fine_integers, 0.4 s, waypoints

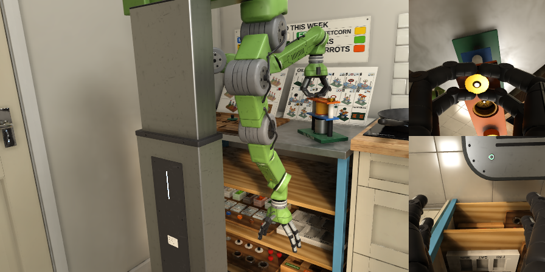R 211 -181 514, 0 0 -100, 0 100 0, 126, tips 18 -74 147, 18 74 147, -18 74 147, -18 -74 147. L 571 -163 1021, 0 0 -100, 61 -79 0, 1, tips 18 9 128, 18 -8 129, -18 -8 129, -18 9 129. Base. Camera -815 -719 1247, 73 63 -25, 64 -76 -6
21114,-18105,51360,1,-31398,-4,12610,1842,-7385,14667,1842,7368,14672,-1842,7367,14673,-1842,-7367,14673,57055,-16326,102075,-29702,-10180,41,96,1834,921,12834,1842,-774,12915,-1842,-805,12895,-1842,872,12943,0,0,0

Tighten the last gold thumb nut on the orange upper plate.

21116,-18123,51353,2,-31397,20,12610,1842,-7381,14668,1842,7362,14674,-1842,7362,14674,-1842,-7362,14675,57087,-16412,102216,-31023,-5079,77,2086,1834,1756,13067,1842,-1893,13056,-1842,-1938,13090,-1842,1784,13052,-8,-13,-5
